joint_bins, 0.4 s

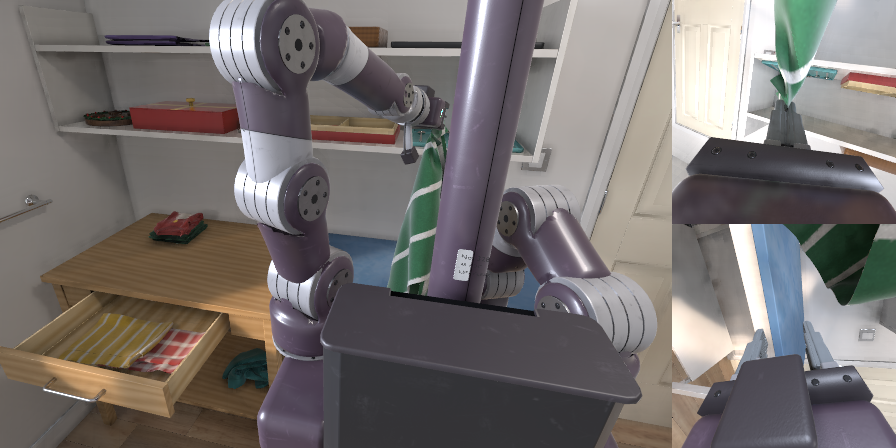R joints -24 60 83 58 11 -97 -86, 404 -83 846, 95 21 -24, 23 5 97, 53. L joints -24 -18 1 129 3 -3 -2, 438 23 1404, 87 -38 -32, 40 92 -2, 3. Torso joints 807. Base. Camera -392 49 1537, 88 20 -42, 23 -97 1

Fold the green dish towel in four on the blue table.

128 128 128 128 128 128 128 143 128 128 128 128 128 128 128 0 128 128 128 128
